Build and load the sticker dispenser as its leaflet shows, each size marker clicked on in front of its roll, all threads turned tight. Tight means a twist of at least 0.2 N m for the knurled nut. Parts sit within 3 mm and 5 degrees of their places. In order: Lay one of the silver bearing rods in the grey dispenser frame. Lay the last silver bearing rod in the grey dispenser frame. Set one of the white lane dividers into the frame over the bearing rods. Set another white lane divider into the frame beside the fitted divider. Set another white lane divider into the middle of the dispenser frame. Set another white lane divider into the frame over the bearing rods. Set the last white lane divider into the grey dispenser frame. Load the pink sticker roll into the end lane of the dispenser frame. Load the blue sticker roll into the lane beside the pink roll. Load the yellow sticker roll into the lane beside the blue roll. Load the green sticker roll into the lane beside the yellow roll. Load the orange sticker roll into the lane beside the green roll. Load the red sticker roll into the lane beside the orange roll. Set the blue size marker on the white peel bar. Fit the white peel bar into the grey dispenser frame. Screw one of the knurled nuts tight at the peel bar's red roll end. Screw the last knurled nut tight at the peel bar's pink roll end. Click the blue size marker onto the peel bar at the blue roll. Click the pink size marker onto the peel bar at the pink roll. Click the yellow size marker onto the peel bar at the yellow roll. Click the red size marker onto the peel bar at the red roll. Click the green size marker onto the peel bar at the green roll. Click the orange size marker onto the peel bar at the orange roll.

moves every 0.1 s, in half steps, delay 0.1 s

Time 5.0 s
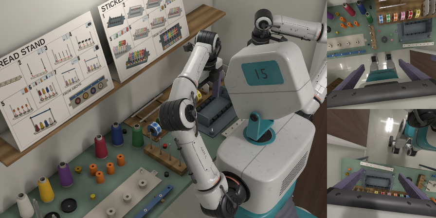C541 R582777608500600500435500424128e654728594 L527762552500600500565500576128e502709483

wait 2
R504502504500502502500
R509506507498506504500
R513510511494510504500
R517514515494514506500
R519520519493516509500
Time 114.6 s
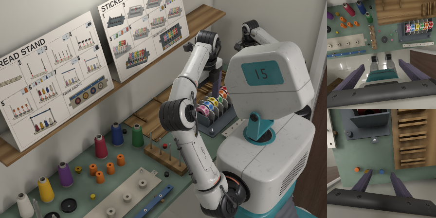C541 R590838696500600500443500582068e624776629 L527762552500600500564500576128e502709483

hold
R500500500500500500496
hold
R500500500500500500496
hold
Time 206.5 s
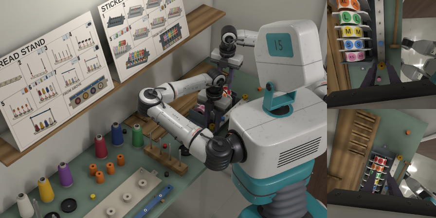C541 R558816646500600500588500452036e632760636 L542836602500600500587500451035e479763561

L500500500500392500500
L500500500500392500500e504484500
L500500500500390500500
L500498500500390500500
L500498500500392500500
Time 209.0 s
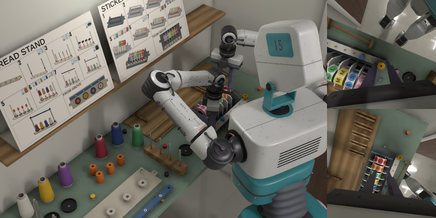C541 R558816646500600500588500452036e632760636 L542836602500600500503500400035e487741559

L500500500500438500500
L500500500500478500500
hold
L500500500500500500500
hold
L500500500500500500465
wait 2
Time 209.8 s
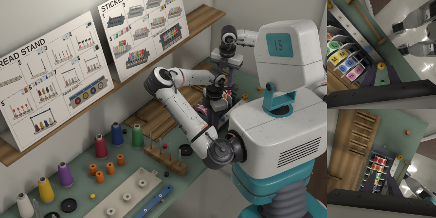C541 R558816646500600500588500452036e632760636 L542836602500600500530500405035e488739558

hold
hold
hold
L500500500500508500500
L500500500500546500500
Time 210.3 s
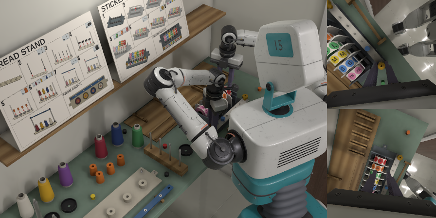C541 R558816646500600500588500452036e632760636 L542836602500600500530500404026e488739558

L500500500500586500500
L500500500500606500500
L500500500500608500500
L500500500500608500500
L500500498500610500500e492518503
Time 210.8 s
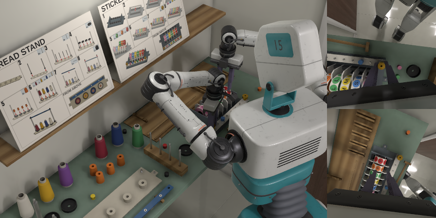C541 R558816646500600500588500452036e632760636 L542836602500600500440500420026e485746559

L500500498500610500500
L500500498500610500500
L500500498500608500500
L500500498500608500500
L500500498500610500500e496514502
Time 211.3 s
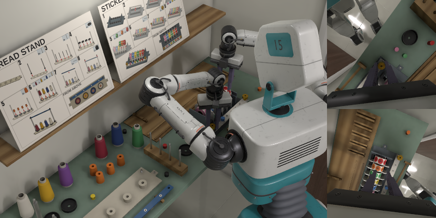C541 R558816646500600500588500452036e632760636 L542836602500600500400500500026e483750560

L500500498500610500500
L500500498500610500500
L498500498500608500500
L498500498500608500500e498514502
L498500498500610500500
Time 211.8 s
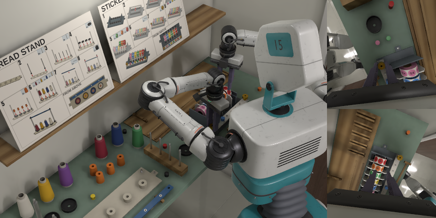C541 R558816646500600500588500452036e632760636 L542836602500600500448500586026e481755560

L498500498500610500500
L498500498500610502500
L498500500500608502500e500506502
L498500500500608500500
L498500500500610500500
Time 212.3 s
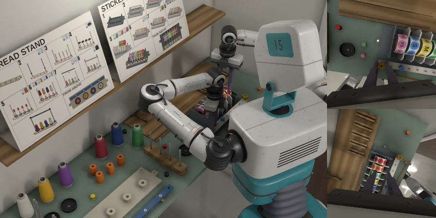C541 R558816646500600500588500452036e632760636 L542836602500600500556500583026e480759560

L498500500500610500500
R500500500 L498500500500608500500e498508500
L498500500500608500500
L498500500500610500500
L500500500500610500500
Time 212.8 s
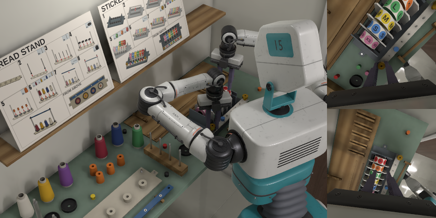C541 R558816646500600500588500452036e632760636 L542836602500600500600500495026e480763561

L500500500500608500500e498506500
L500500500500600500500
L500500500500564500500
L500500500500524500500
hold
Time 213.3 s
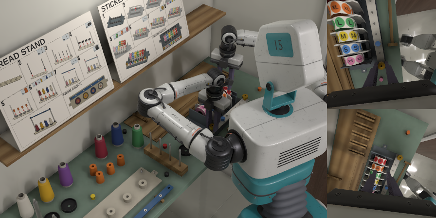C541 R558816646500600500588500452036e632760636 L542836602500600500574500432026e480764561

hold
L500500500500500500510
hold
hold
hold
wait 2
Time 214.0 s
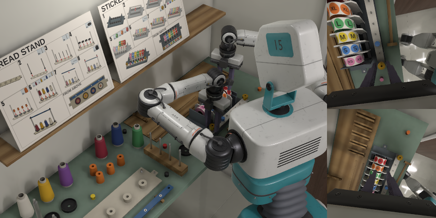C541 R558816646500600500588500452036e632760636 L542836602500600500573500432036e479764561

L500500500500492500500
L500500500500454500500
L500500500500414500500
L500500500500394500500e502484498
L500500500500390500500
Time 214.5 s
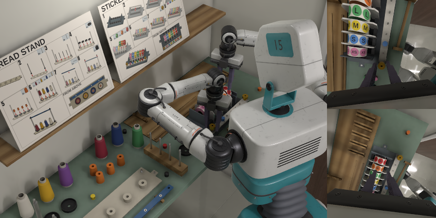C541 R558816646500600500588500452036e632760636 L542836602500600500595500469036e480764561

L500500500500390500500
L500500500500392500500
L500500500500392500500
L500500500500390500500e502484498
L500500500500390500500
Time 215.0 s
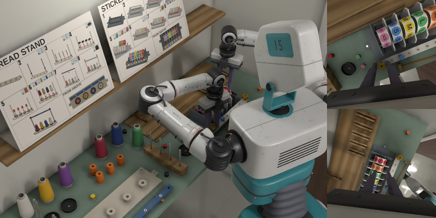C541 R558816646500600500588500452036e632760636 L542836602500600500568500573036e480760561

L500500500500392500500
L500500500500392500500
L500498500500390500500
L500500500500390500500e504482498
L500500500500392500500
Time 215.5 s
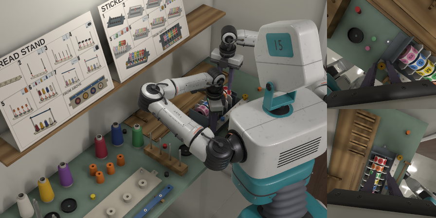C541 R558816646500600500588500452036e632760636 L542836602500600500482500598036e481757560

L500500500502392500500
L500500500500390500500
L500500500500390500500e506484500
L502500500500392500500
L500500500500392500500
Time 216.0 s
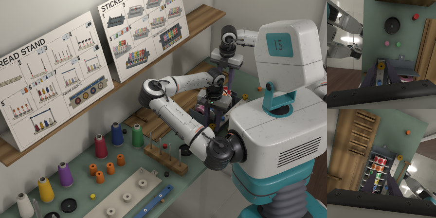C541 R558816646500600500588500452036e632760636 L542836602500600500406500535036e482753560

L500500500500390500500e508478497
L500500500500390500500
L500500500500392500500
L500500500500392500500
L500500500500392500500
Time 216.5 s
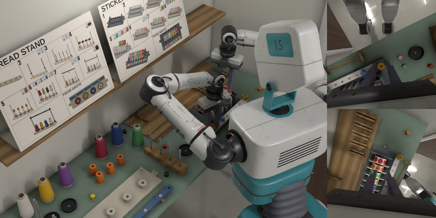C541 R558816646500600500588500452036e632760636 L542836602500600500421500438036e484748559

L500500500500392500500e514474499
L500500500500390500500
L500498500500390500500
L500500500498398500500
L500500500498438500500
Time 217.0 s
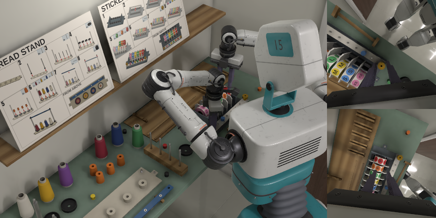C541 R558816646500600500588500452036e632760636 L542836602500600500521500402036e487741559

L500500500500478500500
hold
hold
L500500500500500500464
hold
hold
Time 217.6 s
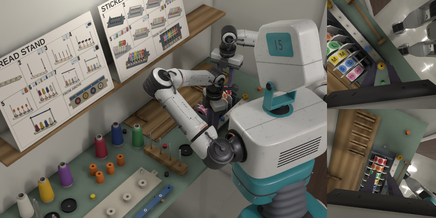C541 R558816646500600500588500452036e632760636 L542836602500600500531500405036e488740559

hold
hold
hold
L500500500500508500500
L500500500500546500500
L500500500500588500500
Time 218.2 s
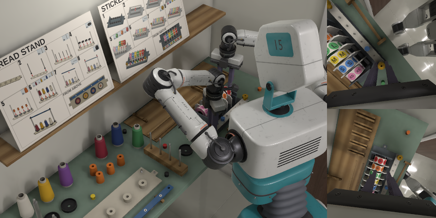C541 R558816646500600500588500452036e632760636 L542836602500600500528500404026e488740559

L500500500500606500500
L500500500500608500500e492518503
L500500500500610500500
L500500498500610500500
L500500498500608500500
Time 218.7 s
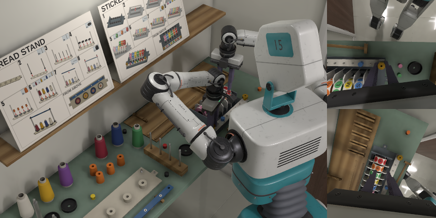C541 R558816646500600500588500452036e632760636 L542836602500600500440500420026e485746559

L500500498500610500500
L500500498500610500500
L500500498500610500500e496510500
L500500498500610500500
L500500498500608500500
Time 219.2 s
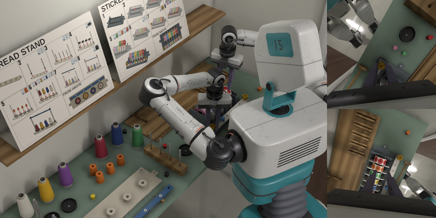C541 R558816646500600500588500452036e632760636 L542836602500600500401500511026e483751560

L500500498500608500500
L498500498500610500500
L498500498500610500500
L498500498500610500500e496512500
L498500498500610500500
